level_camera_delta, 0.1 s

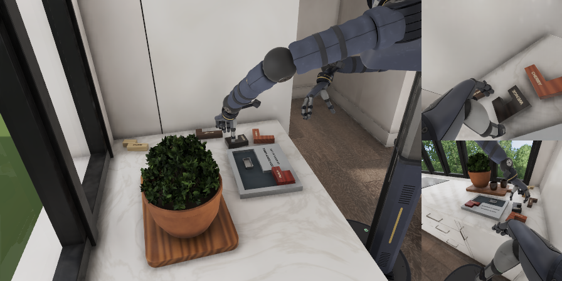R 422 646 1196, 17 81 -57, -96 1 -27, 96, tips 15 -12 123, 21 106 124, 4 106 125, -13 107 122, -28 104 102. L 37 705 1161, 0 100 0, 26 0 -97, 73, tips 15 -2 125, 24 -90 125, 7 -91 125, -10 -40 66, -22 -39 59. Base. Camera 1649, -3 53 85, 100 6 0

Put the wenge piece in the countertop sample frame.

R500500500 L501515500500500500481t500489500i500511500m500512500r500500500l500500500 B500500500
